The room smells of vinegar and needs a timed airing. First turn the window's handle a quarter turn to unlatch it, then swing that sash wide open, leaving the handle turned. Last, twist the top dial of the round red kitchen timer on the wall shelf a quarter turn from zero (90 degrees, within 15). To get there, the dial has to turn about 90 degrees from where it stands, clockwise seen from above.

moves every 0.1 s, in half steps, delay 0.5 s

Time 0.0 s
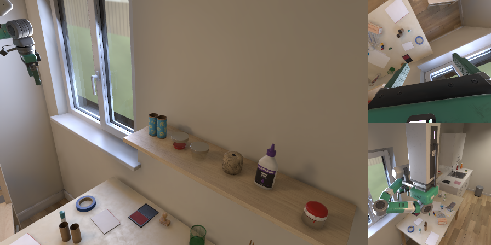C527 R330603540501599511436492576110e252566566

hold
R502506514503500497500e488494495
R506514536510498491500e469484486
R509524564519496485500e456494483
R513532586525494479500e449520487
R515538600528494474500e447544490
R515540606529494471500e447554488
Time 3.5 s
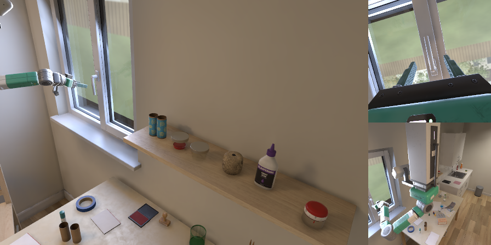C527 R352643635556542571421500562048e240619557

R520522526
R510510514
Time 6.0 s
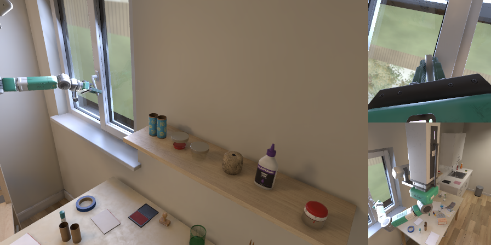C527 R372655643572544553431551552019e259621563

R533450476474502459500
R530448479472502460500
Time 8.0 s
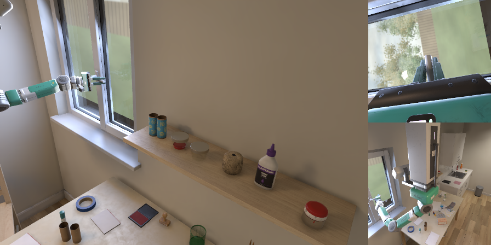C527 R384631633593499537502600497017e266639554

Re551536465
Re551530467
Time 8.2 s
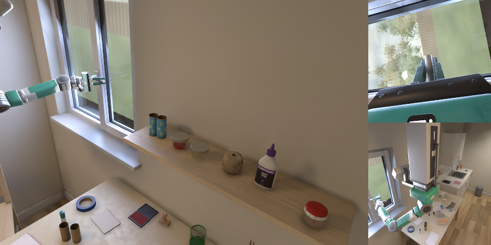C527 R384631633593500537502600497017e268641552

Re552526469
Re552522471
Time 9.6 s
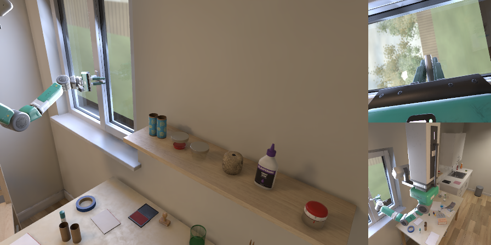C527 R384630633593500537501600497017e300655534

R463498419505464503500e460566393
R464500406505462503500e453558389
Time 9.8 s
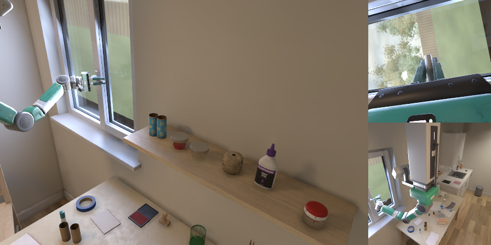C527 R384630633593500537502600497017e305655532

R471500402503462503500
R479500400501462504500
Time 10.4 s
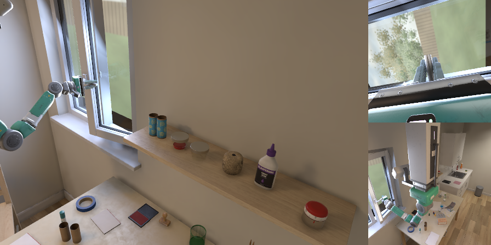C527 R375630612575501567500600499016e297670504

R522500400501462504500
R531500400501460504500
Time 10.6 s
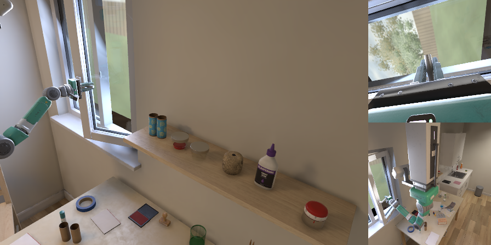C527 R373631603564501577500600499016e292673496

R537498403501462502500
R547498406501462502500
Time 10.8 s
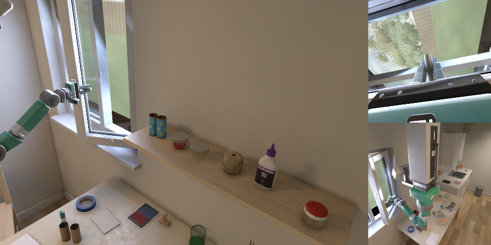C527 R372631592553501585500600499016e287674491

R554498408499462502500
R562498410499462502500
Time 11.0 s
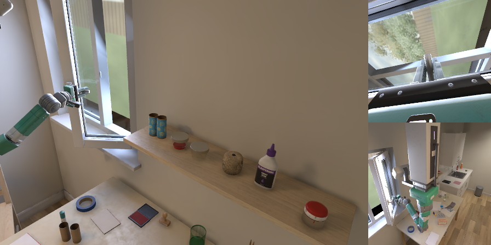C527 R373631582540500591500600500016e286674488

R566498417501462502500e606466479
R566498430501466502500
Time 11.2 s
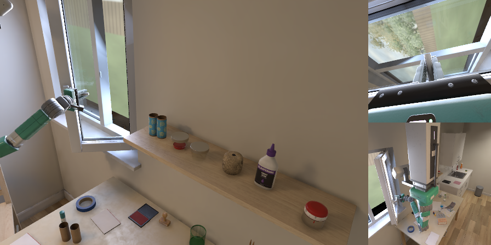C527 R374631575530500595500600500016e288674488

R559498444499472502500
R548498464499480502500
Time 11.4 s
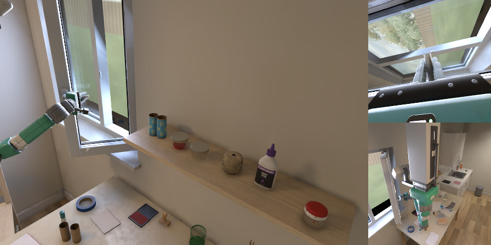C527 R379631563513500599500600500016e298672486

R534498480501490502500
R520498497501496502500
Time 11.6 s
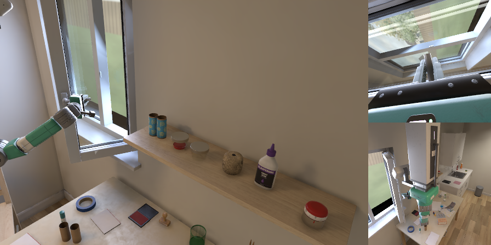C527 R384631554499500600500600500017e308669484

hold
R508498508
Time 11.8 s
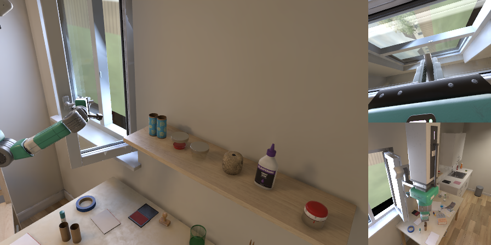C527 R388631549490500600500600500017e313667483

hold
R502490501500500500500
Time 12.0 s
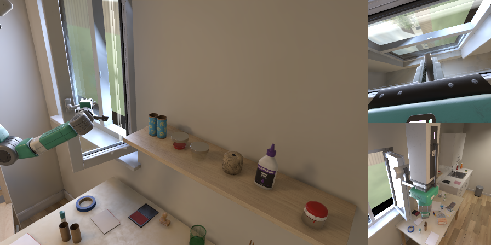C527 R392631544483500599500600500017e322663481

hold
hold
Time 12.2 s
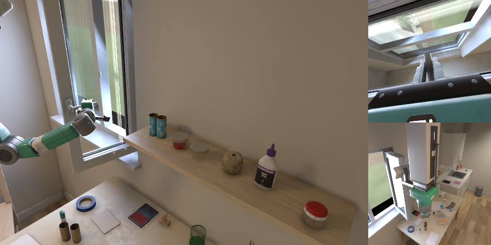C527 R392631544482500598500600500016e323662481

hold
hold
R502490501500500500500
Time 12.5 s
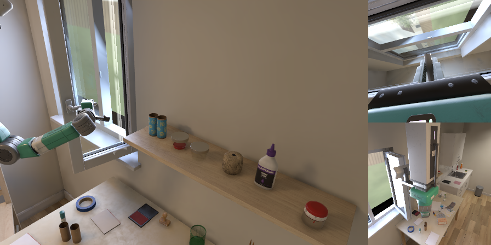C527 R392631544482500598500600500016e323662481

hold
hold
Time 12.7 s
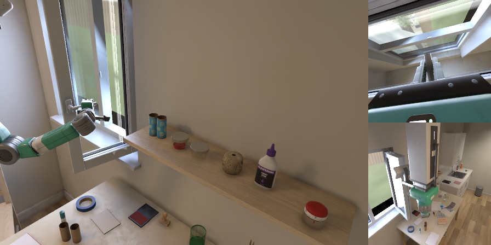C527 R392631544482501598500600499016e323662481

hold
R502498501500500500528
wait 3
R502506493501500502500
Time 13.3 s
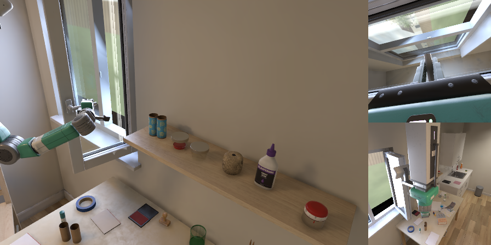C527 R392631544482501598500600499016e323662481

R508506477
R517502456496504501500
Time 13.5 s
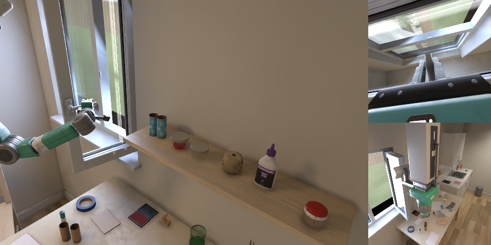C527 R392630544482501598501600499041e323662481

R525492433489508497500
R531484423478514489503
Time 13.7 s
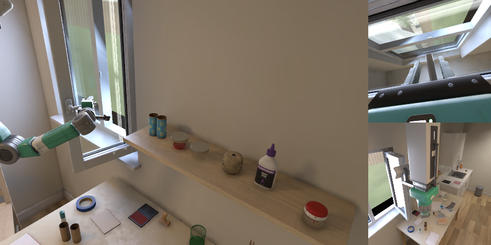C527 R392630544482501598501600499044e323662481

R533478431462520481500
R531476448447526475522
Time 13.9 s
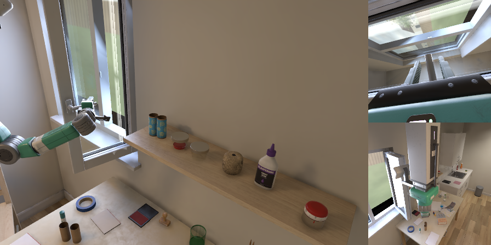C527 R393631542482500598500600500044e323662481

R532472458441530473500
R532470464439530473529
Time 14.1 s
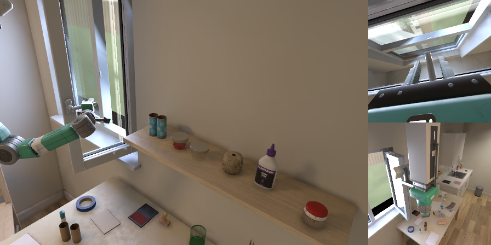C527 R395630536485503599501600497044e324661479

R531466471439526473500e545456459
R529460477437524474519e551440438
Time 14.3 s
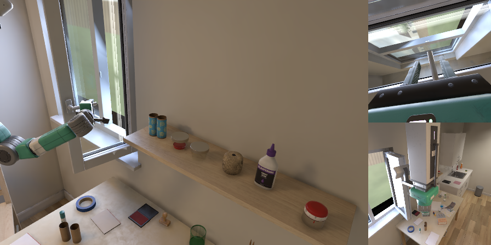C527 R398628529492515598506599485047e327659476

R527456478435524476500e556424424
R526454482436524478500e560404423
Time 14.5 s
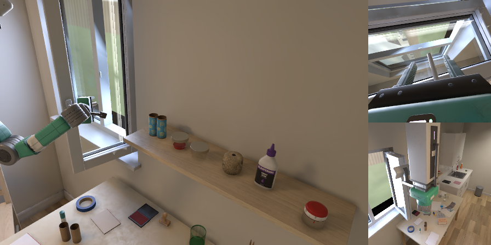C527 R402626524504535593512593464070e330657473

R526450482436522478500e564382424
R523450485437520482500e562366433
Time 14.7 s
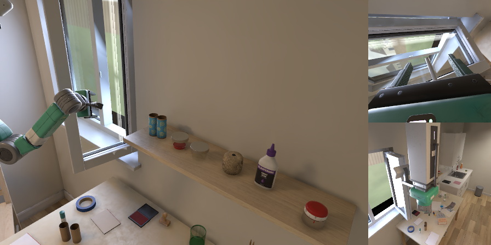C527 R405622521516553583516582445097e334653470

R518454489444518486500e553366450
R512462492454514490500e540376466
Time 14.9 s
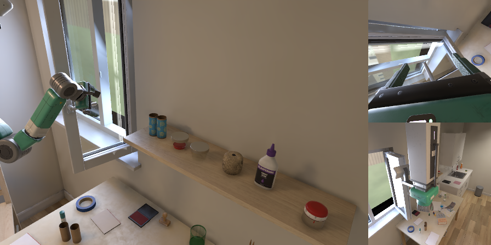C527 R407618519527568568516566427109e340646463

R509472493465510493500e527398476
R505482496478506496500e514430482
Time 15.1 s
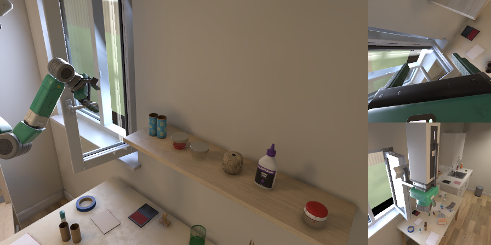C527 R410613517538579549514547413109e346634455

R502490499
R500496500
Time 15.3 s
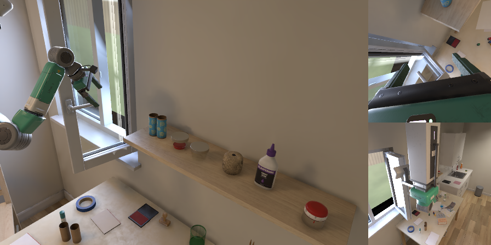C527 R412608516544585529510528404109e352621450

hold
hold
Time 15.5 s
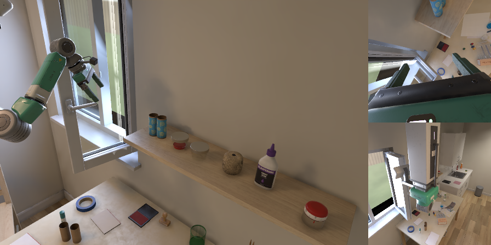C527 R413606516548587516507515401109e355610447

hold
B500498500
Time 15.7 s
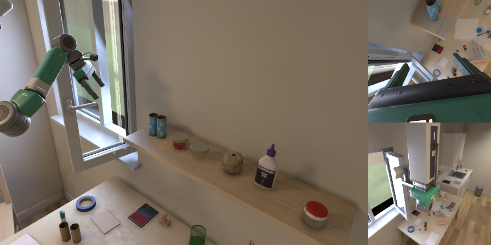C527 R413604515549587512505510401109e355606446

B500494500
B500489500
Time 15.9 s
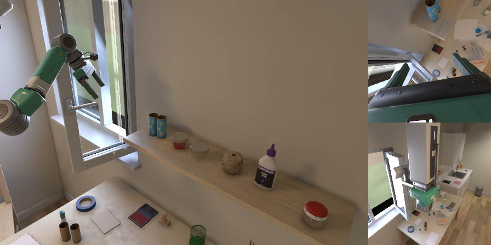C527 R413604515549587512506511401109e355606446

B500483500
B500478500
B500473500
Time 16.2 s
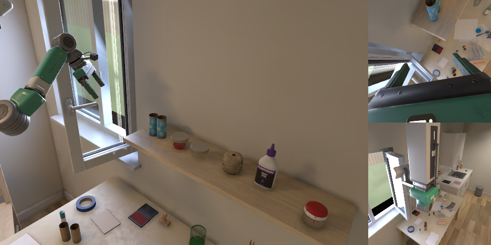C527 R413604515549587512506511401109e355606446

B500469500
B500464500
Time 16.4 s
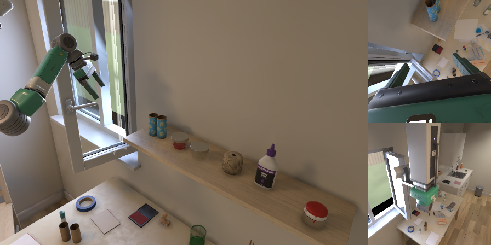C527 R414604514548587512506511401109e357606445

B500460500
B500456500
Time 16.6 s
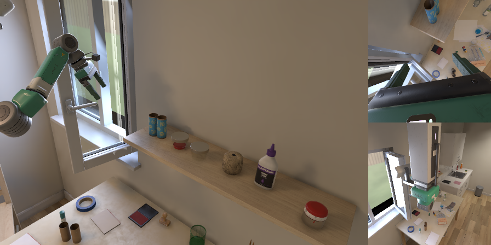C527 R418604512549587512506511401109e361606442

B500451499
B500448499
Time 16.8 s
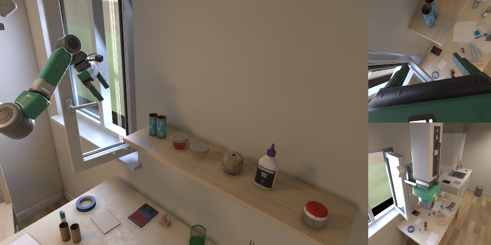C527 R423604508548587512506511401109e366606438

B500444500
B500441500
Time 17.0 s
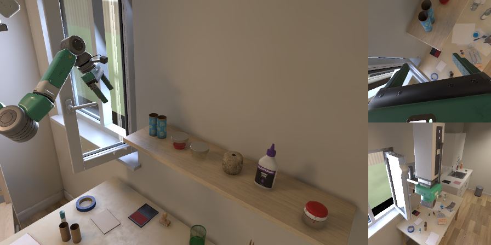C527 R429604503549587512506511401109e373606432

B500437500
B500435500
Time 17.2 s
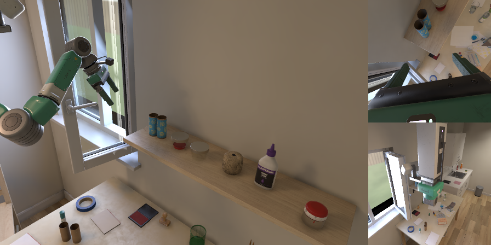C527 R437604497549587512506511401109e381606426

B500434499
B500431499
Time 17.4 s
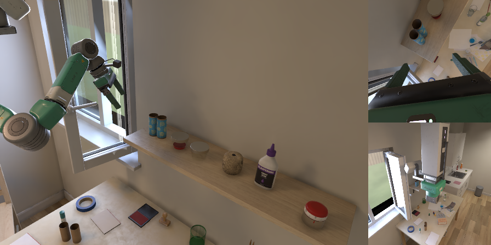C527 R446604489549587512506511401109e391606418

B500429500
B500428500
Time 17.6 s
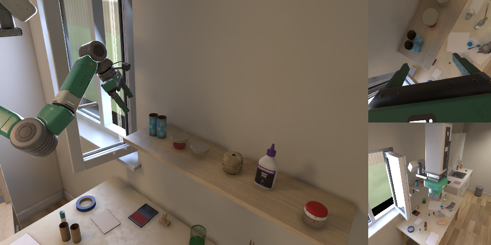C527 R457604481549587512506511401109e402606410

B500426500
B500425499
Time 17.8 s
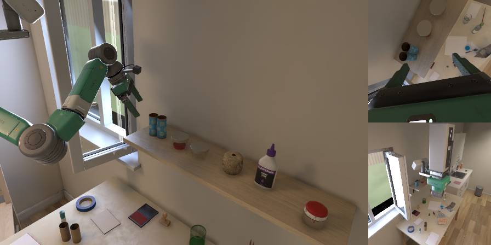C527 R468604472548587512506511401109e413606401

B500425499
B500425500
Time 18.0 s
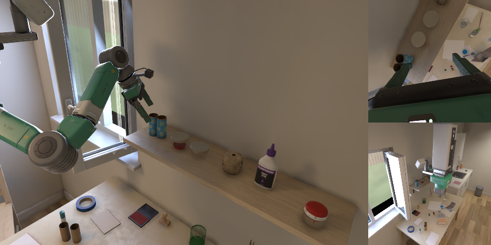C527 R480604463549587512505511401109e425606391

B501427500
B501428500
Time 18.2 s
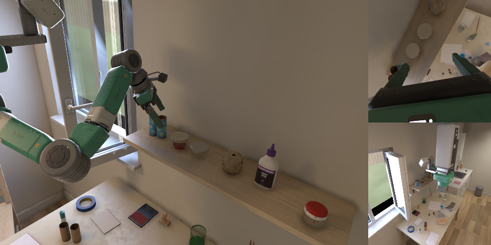C527 R489604455549587512505511401109e431606386

B500428499
B500430499
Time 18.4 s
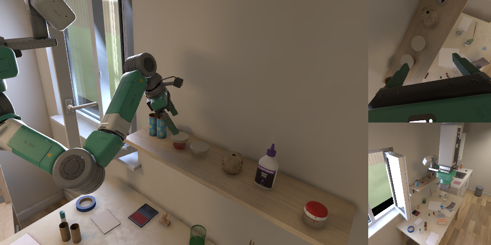C527 R506604442549587512505511401109e451606371

B500432500
B500435500
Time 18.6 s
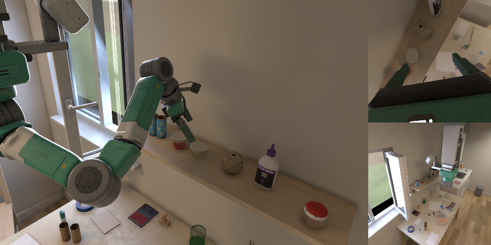C527 R518604432549587512505511401109e463606361

B500436500
B501439500
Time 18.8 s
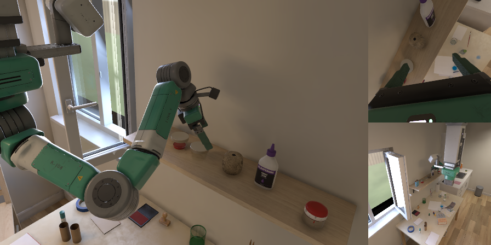C527 R531604422549587512505511401109e476606351

B501442500
B500446499
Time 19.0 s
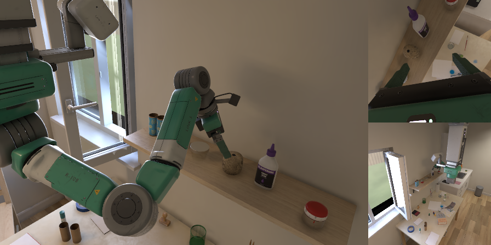C527 R543604413549587512505511401109e488606342

B500449499
B500453500
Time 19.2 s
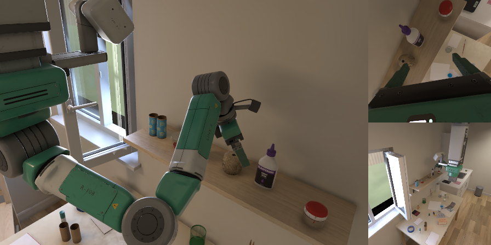C527 R555604404549587512505511401109e499606333

B500457500
B500462500
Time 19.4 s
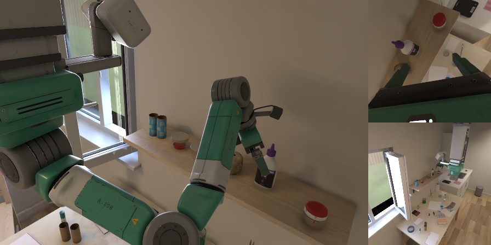C527 R565604396549587512505511401109e509606325

B500467500
B501471500
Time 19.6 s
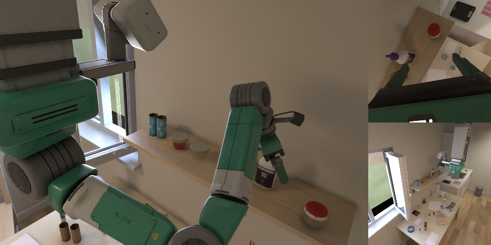C527 R574604388549587512505511401109e518606318

B501476500
B500481500
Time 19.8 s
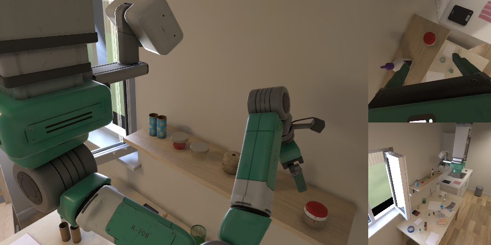C527 R582604382549587512505511401109e525606312

B499486500
B500490500
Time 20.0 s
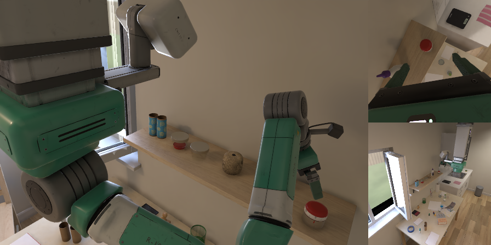C527 R588604377549587512505511401109e531606307

hold
hold
